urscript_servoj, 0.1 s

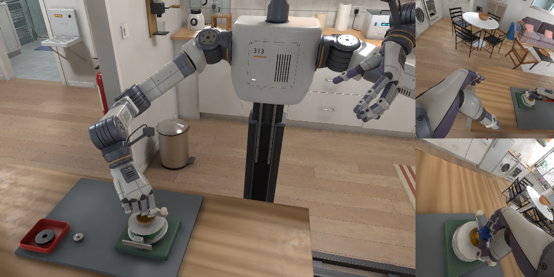R joints 50 45 -38 80 80 -71 -33, 628 -281 120, 1 2 -100, 63 77 2, 17, tips 17 24 107, 17 69 108, 7 43 74, -10 40 66, -21 39 60. L joints 68 57 -27 126 81 -90 96, 478 176 425, 10 -73 -67, -94 -30 18, 96, tips 15 12 123, 21 -106 124, 4 -106 125, -13 -107 122, -28 -104 102. Torso joints 776. Base. Camera 1140 15 702, -82 -20 -54, -22 97 -1
servoj([0.8659, 0.7925, -0.6674, 1.4025, 1.3905, -1.2402, -0.5797]) # right
rq_move(210) # right
set_thumb([0.017, 0.024, 0.107]) # right
set_index([0.017, 0.069, 0.108]) # right
set_middle([0.007, 0.043, 0.074]) # right
set_ring([-0.010, 0.040, 0.066]) # right
set_little([-0.021, 0.039, 0.060]) # right
servoj([1.1926, 0.9941, -0.4645, 2.1907, 1.4213, -1.5641, 1.6794]) # left
rq_move(0) # left
set_thumb([0.015, 0.012, 0.123]) # left
set_index([0.021, -0.106, 0.124]) # left
set_middle([0.004, -0.106, 0.125]) # left
set_ring([-0.013, -0.107, 0.122]) # left
set_little([-0.028, -0.104, 0.102]) # left
set_torso([0.776])
set_base([0.000, 0.000, 0.0000])

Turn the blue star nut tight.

servoj([0.8660, 0.7920, -0.6674, 1.4011, 1.3903, -1.2399, -0.5796]) # right
rq_move(232) # right
set_thumb([0.017, 0.027, 0.107]) # right
set_index([0.018, 0.063, 0.108]) # right
set_little([-0.021, 0.039, 0.059]) # right
servoj([1.1926, 0.9934, -0.4652, 2.1898, 1.4206, -1.5641, 1.6790]) # left
set_base([0.000, 0.000, 0.0004])
